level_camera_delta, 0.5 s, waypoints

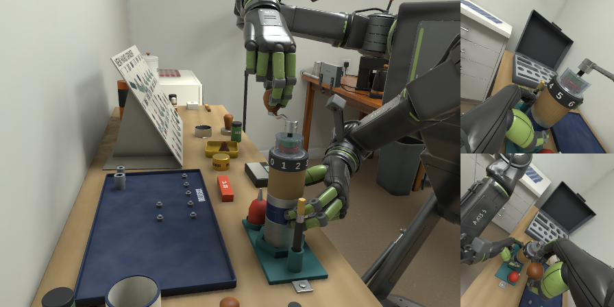R 76 116 589, -1 100 0, 17 1 -99, 27, tips 15 26 124, 24 67 125, 6 68 125, -10 43 56, -22 42 51. L 95 275 501, -89 38 -26, -29 0 96, 47, tips 15 -16 124, 23 -78 125, 6 -79 125, -10 -43 56, -22 -42 50. Base. Camera 350, 1 35 94, 100 -3 0

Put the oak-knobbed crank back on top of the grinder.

R499506500500500500485t502518495i498490497m499490497r500500500l500500500 L500500500500500500485t501469492i499516496m500517495r500501500l500500500 B500500500
